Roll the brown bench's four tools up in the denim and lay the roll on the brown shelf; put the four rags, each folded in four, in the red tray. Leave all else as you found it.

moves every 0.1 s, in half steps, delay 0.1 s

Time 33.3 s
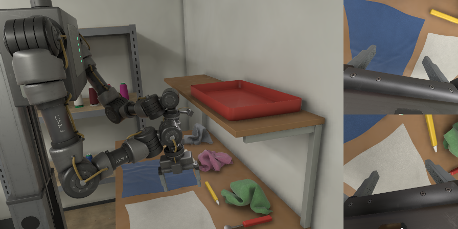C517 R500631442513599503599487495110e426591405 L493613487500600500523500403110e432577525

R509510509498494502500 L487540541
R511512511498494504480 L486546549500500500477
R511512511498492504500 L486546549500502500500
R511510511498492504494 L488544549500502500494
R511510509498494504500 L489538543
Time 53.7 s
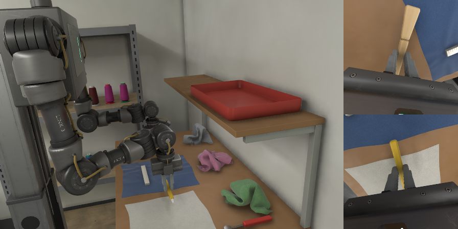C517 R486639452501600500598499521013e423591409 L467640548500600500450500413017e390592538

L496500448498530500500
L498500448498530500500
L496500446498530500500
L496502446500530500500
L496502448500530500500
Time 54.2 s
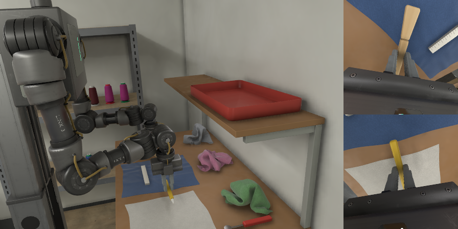C517 R486639452501600500598499521013e423591409 L466640532500600499427499432017e389592535

L496502446500530500500
L496502444498528500500
L496502442498528500500
L495502437500528500500
L495504437500528500500
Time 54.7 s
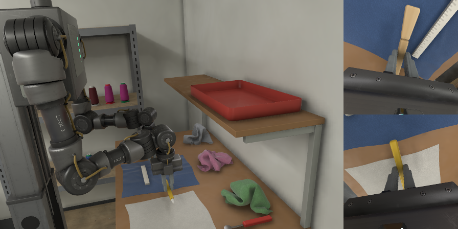C517 R486639452501600500598499521013e423591409 L465640518500600499411499454017e389592533

L495508437500528500500
L495510435498526500500
L496512446498520500500
L497512460498514500500
L498508478
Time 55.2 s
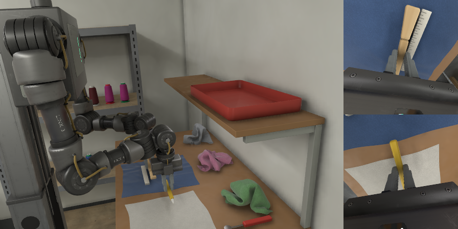C517 R486639452501600500598499521013e423591409 L464642502500600499403500475017e392591530

hold
L500500502500500500500
hold
hold
hold
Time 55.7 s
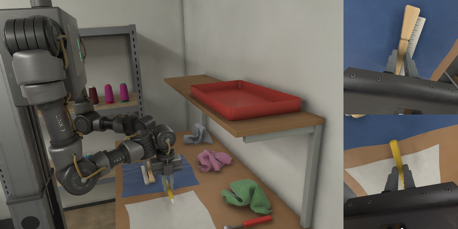C517 R486639452501600500598499521013e423591409 L464644499500600499402500479017e392591530

L500502500
L500506500
L500508500
L500508500
L500506500
L500500500
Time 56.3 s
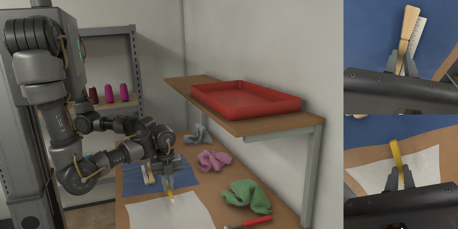C517 R486639452501600500598499521013e423591409 L464645499500600499402500479017e392591530

hold
L500498500
hold
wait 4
L502500502
hold
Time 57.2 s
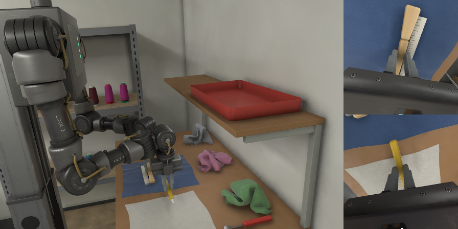C517 R486639452501600500598499521013e423591409 L464645499500600499402500479017e392591530

L502500500
L502502500
L502504500
L500504500
L500504500
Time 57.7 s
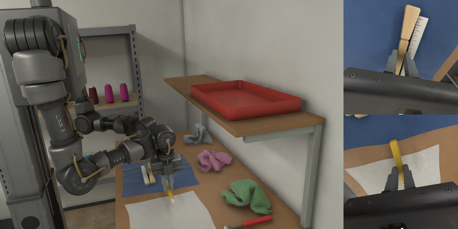C517 R486639452501600500598499521013e423591409 L464645500500600499402499479017e393591530

hold
hold
hold
L500500500500500500510
L500500500500500500508
hold
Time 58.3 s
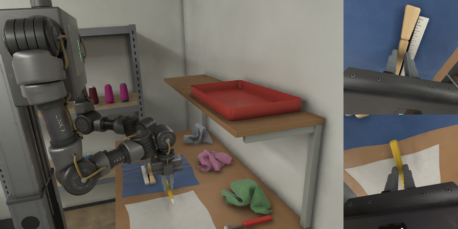C517 R486639452501600500598499521013e423591409 L464646500500600499402499479018e393591530

hold
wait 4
L498480500
L496460506502500498503
L488458525
L476470550502500500505
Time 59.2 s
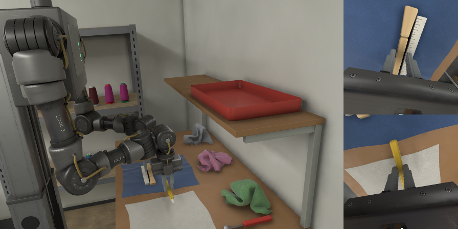C517 R486639452501600500598499521013e423591409 L464642500500600500402500479025e392591530

L464482577500500502500
L459488593
L455490593
L455492585502500500505
L454494579
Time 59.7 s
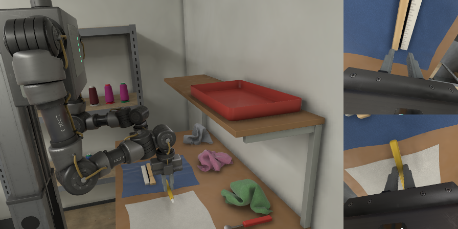C517 R486639453501600500598499521013e423591409 L456637517500600500402500479030e379592531

L454496575
L461498561
L473500542
L486500523
L495500508500500500500
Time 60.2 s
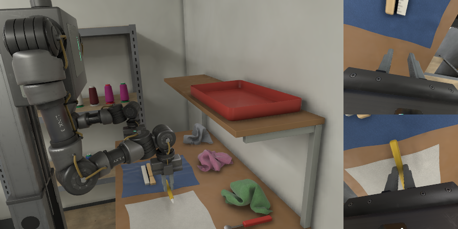C517 R486639452501600500598499521013e423591409 L445636535500600500402500479035e368590530

hold
hold
hold
hold
Re491500507
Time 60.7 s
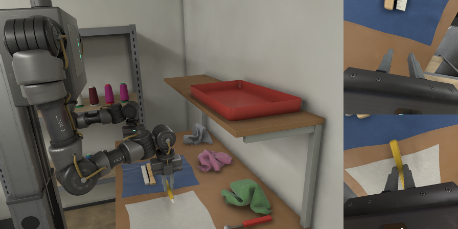C517 R486639452501600500598499521013e423591409 L444636537500600500402500479035e367590530

R500500502
R491500515
R481498533
R470498556
R460498571 L500500500
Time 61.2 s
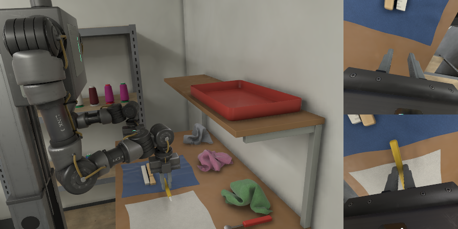C517 R484639457501600500598499521013e422591410 L444636537500600500402500479035e368590530

R454498581
R454498581
R454498581
R454500581
R449500586
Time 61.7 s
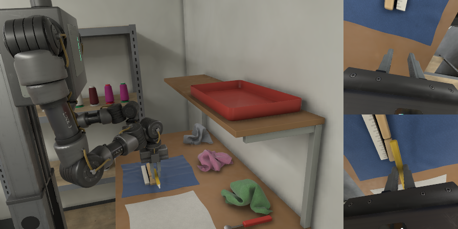C517 R472639478501600499598499521013e424591416 L444636537500600500402500479035e368590530

R449500588
R447504586
R450510582
R463516557
R482520527502498500500
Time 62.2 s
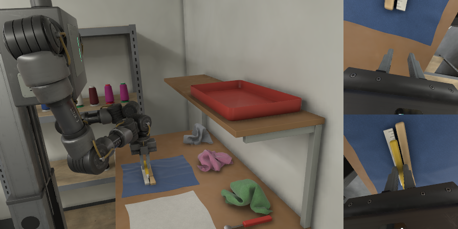C517 R459640500501600499598499521013e426589429 L444636537500600500402500479035e368590530

R494516506
hold
hold
hold
hold
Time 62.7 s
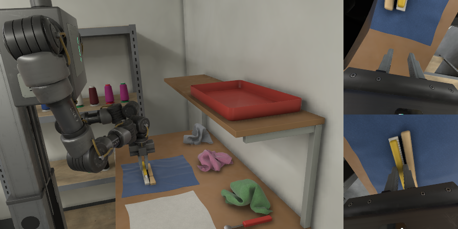C517 R457643501501600500598499522013e424588431 L444636537500600500402500479035e368590530

hold
R500502498
R500504498
R500506500
hold
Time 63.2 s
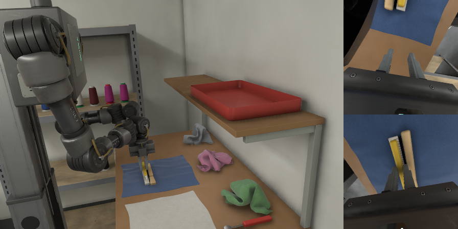C517 R457643501501600500598499522013e424589431 L444636537500600500402500479035e368590530

R500502500
hold
R500502500
hold
hold
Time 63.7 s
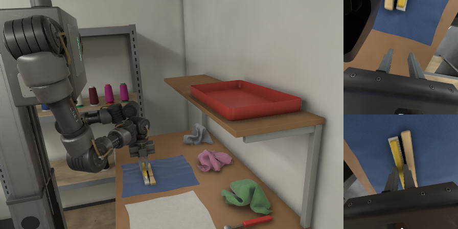C517 R457644501501600500598499522013e424588431 L444636537500600500402500479035e368590530

hold
R500500500500500500510
R500500500500500500506
hold
hold
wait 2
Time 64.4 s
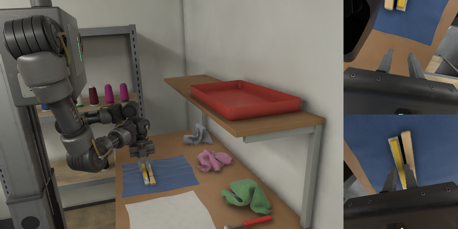C517 R457644501501600500598499522019e424588432 L444636537500600500402500479035e368590530

R500480498
R500462494500502502500
R507466485500506502503
R512482475500510500504
R521490460500516496500
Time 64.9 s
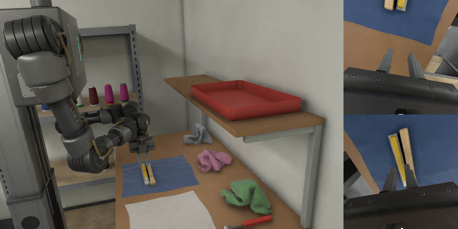C517 R458638499500600500598500519019e425589430 L444636537500600500402500479035e368590530

R528490448500520494505
R537492437502526494500
R544494429502530494500
R550496424503534492500
R554496420505538490503
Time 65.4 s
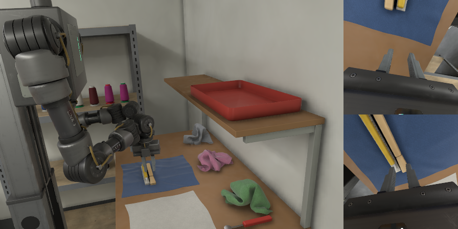C517 R467636484505600501600495497025e427590418 L444636537500600500402500479035e368590530

R556498418505538490500
R557498416505538490500
R554498420507538492500
R554498422507538492503
R552500428507534492500
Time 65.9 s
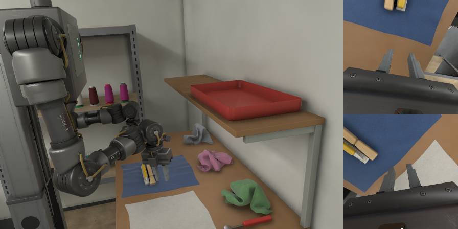C517 R480635465513599503593489466028e425591404 L444636537500600500402500479035e368590530

R549500434507532492500
R547500435507532492500
R549500436507534492503
R549500434508534495500
R551500432508536495500
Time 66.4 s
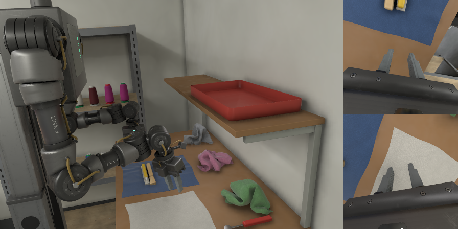C517 R495635445521598505576487436034e420591402 L444636537500600500402500479035e368590530

R549502434508536495500
R551502434509536493500
R551502438511534493500
R553500440510532495503
R554502446508530495500
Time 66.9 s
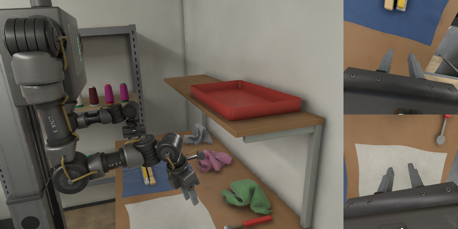C517 R508636428527596507552491415034e418591413 L444636537500600500402500479035e368590530

R558502450508528495500
R555502458508524495500
R557502464506520496500
R560502473506516496500
R564504479504514496500
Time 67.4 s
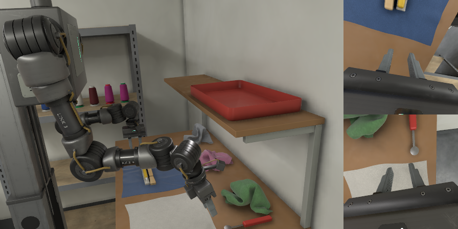C517 R522636416532594507532497405037e428589425 L444636537500600500402500479035e368590530

R569508485504510496500
R577512490502510496500
R585514496502508496500
R586516499502506498500
R570512501502504498500
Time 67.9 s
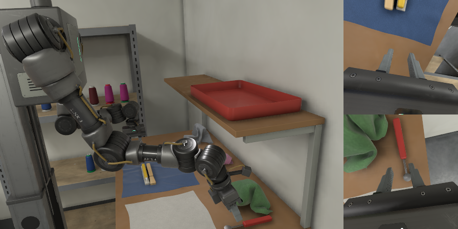C517 R542639413535593508523500403037e446583428 L444636537500600500402500479035e368590530

R548508504
R524504504
R508500501
hold
hold
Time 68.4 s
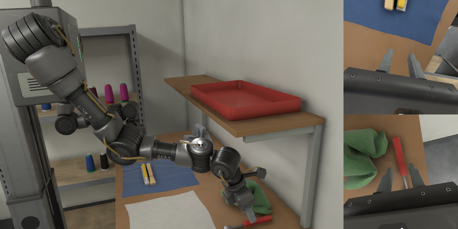C517 R551641414536593508522500402037e457579427 L444636537500600500402500479035e368590530

R502506500500500502500
R504514502499500508497
R506520502497500512500
R504522500497500514500
R504520498497502512500
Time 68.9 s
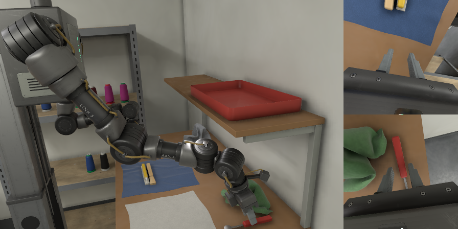C517 R552644414531595507522500402034e461577425 L444636537500600500402500479035e368590530

R502512500497502508500
R500506502
R500502500500500502500
R500500500
hold
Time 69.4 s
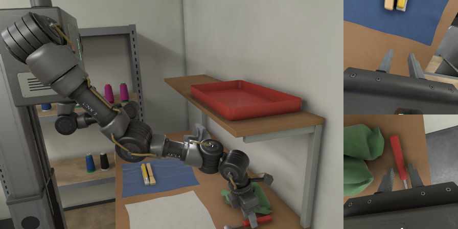C517 R552647414526597505521500402034e465575423 L444636537500600500402500479035e368590530

R500500500500500500495
hold
hold
R500498500500500500495
hold
R500500500500500500495
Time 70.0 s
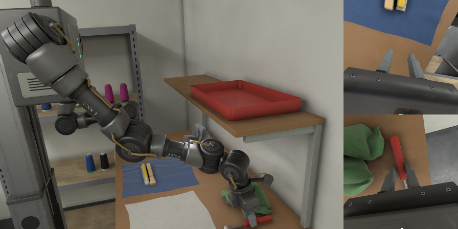C517 R552647414525597505521500402024e465574423 L444636537500600500402500479035e368590530

hold
R498500500500500500495
hold
hold
hold
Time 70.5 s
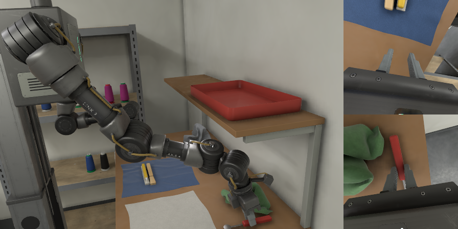C517 R552647414525597505521500402017e465575423 L444636537500600500402500479035e368590530

R500500500500500500495
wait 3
Re491510481
Re486514467
Re485514463
Re491510465
Re493508463
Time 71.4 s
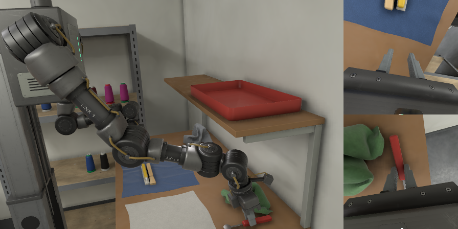C517 R552647414525597505521500402017e463577418 L444636537500600500402500479035e368590530

Re497504462
R500500500e501502462
Re503498464
Re507494462
Re509492463
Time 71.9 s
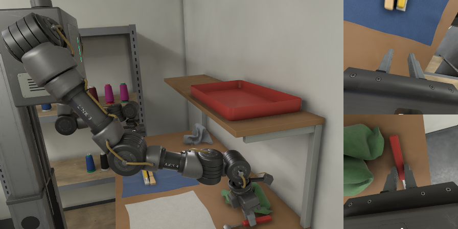C517 R552647414525597505521500402017e463578409 L444636537500600500402500479035e368590530

Re513490463
Re517486463
Re519482461
Re521480463
Re523478466
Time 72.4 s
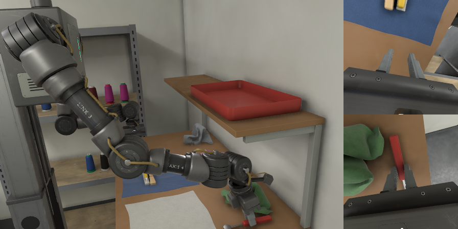C517 R552647414526597505521500402017e466575399 L444636537500600500402500479035e368590530

Re525474468
Re527472468
Re528470470
Re526470474
Re526470478
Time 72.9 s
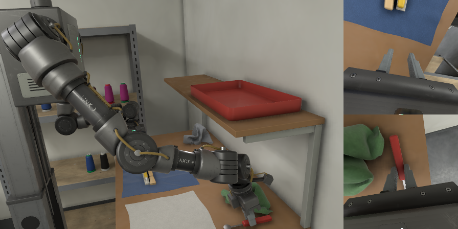C517 R552647414526597505521500402017e472568391 L444636537500600500402500479035e368590530

Re526470480
Re527468482
R498494500e521472482
R488480499500498500500e504484472
R474466498500496500500
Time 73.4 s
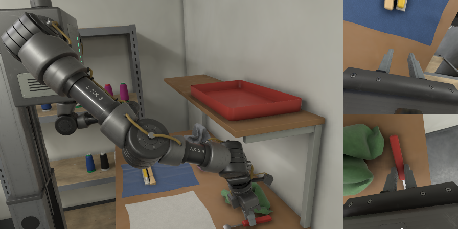C517 R552647414526597505521500402017e479560385 L444636537500600500402500479035e368591530

R446462494500492500500
R498498500500500500500
hold
hold
hold
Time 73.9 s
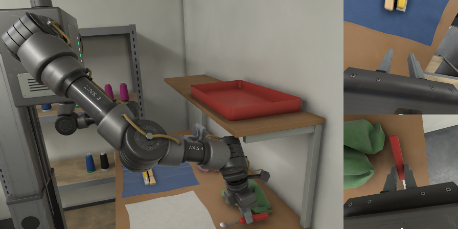C517 R550644413525597505522500402017e477560381 L444636537500600500402500479035e368590530

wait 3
R500496504
R498496506
R495496508
R495498508
R496498506
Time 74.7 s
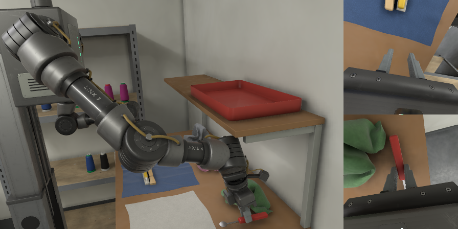C517 R549644414525597505522500402017e477560381 L444636537500600500402500479035e368590530

R496498506
R496498506
R496500506
R494500506
R494500506
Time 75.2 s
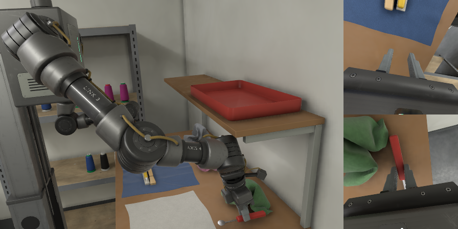C517 R548643416525597505522500402017e476561381 L444636537500600500402500479035e368590530

R494500506
R496500506
R496500506
R496498506
R494500506
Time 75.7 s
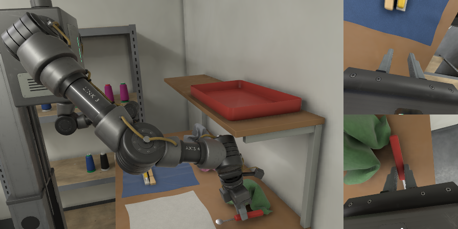C517 R546643417525597505522500402017e476562381 L444636537500600500402500479035e368590530

R494500506
R496500506
R496498506
R496498506
R496500506
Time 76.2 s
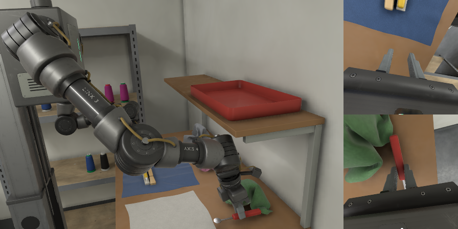C517 R545643418525597505522500402017e475563381 L444636537500600500402500479035e368590530

R496500506
R494500506
R494498506
R496500506
R496500506
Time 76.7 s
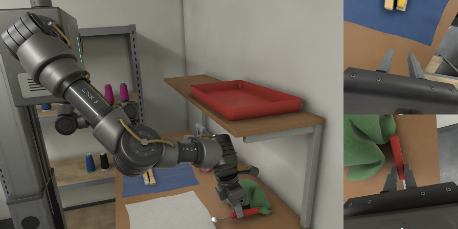C517 R544643420526597505522500402017e474563381 L444636537500600500402500479035e368590530

R494500506
R494498506
R496500506
R496500506
R496500506
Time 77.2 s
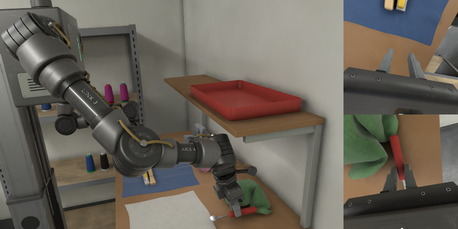C517 R543643421525597505522500402017e473564381 L444636537500600500402500479035e368590530

R494500506
R496498506
R496498506
R496498506
R494500506
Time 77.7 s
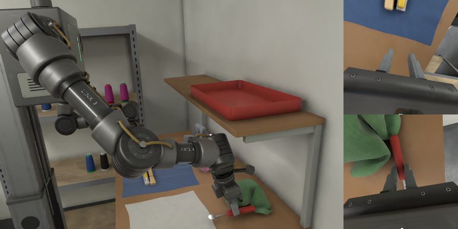C517 R541643423525597505522500402017e473564382 L444636537500600500402500479035e368590530

R496500506
R496500506
R496500506
R494500506
R494500506
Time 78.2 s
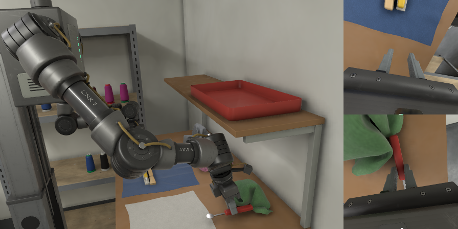C517 R540643424525597505522500402017e472565382 L444636537500600500402500479035e368590530

R496500504
R496500504
R496500506
R494500506
R494498506
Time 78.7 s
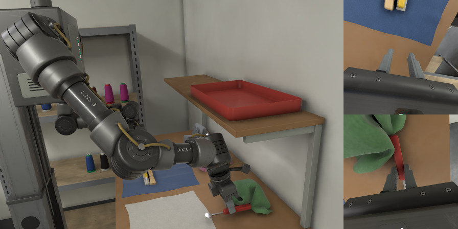C517 R539643425525597505522500402017e472566382 L444636537500600500402500479035e368590530

hold
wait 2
R500500502
R498500504
R496500506
R494500506
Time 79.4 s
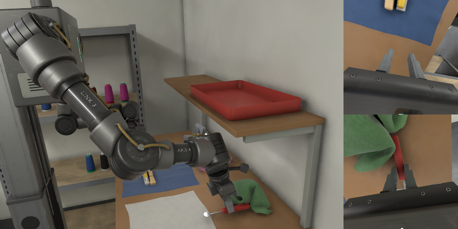C517 R538643426525597505522500402017e471566382 L444636537500600500402500479035e368590530

R494500506
R496500506
R496498506
R496498506
R494500506
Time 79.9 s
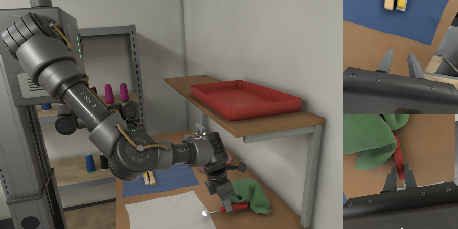C517 R537643428525597505522500402017e470567383 L444636537500600500402500479035e368590530

R494500506
R496500506
R496500506
R494500506
R494500506
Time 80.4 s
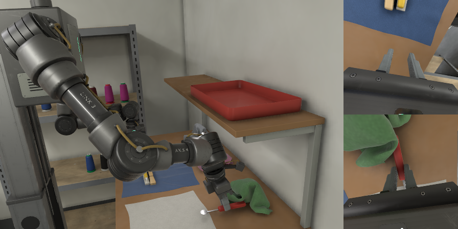C517 R536643429526597505522500402017e470568383 L444636537500600500402500479035e368590530

R496500506
R496498506
R496498506
R496500506
R494500506
